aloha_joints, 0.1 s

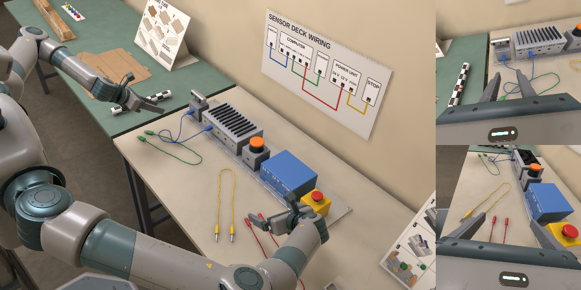R joints 75 58 -97 77 -37 51 -87, 668 -315 104, 18 76 -63, 97 -23 0, 128. L joints 85 65 -108 134 20 -67 -90, 611 317 165, 76 0 -65, 1 -100 0, 45. Torso joints 743. Base. Camera 84 -841 1100, 43 60 -68, 81 -58 -1
[1.482, 1.128, -1.889, 2.335, 0.347, -1.169, -1.567, 0.35, 1.316, 1.019, -1.701, 1.351, -0.643, 0.894, -1.517, 1.00, 0.743, 0.000, 0.000, 0.000]

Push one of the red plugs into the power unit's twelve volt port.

[1.482, 1.128, -1.889, 2.334, 0.348, -1.169, -1.567, 0.35, 1.299, 1.004, -1.699, 1.340, -0.640, 0.882, -1.526, 0.69, 0.743, 0.000, 0.000, 0.000]
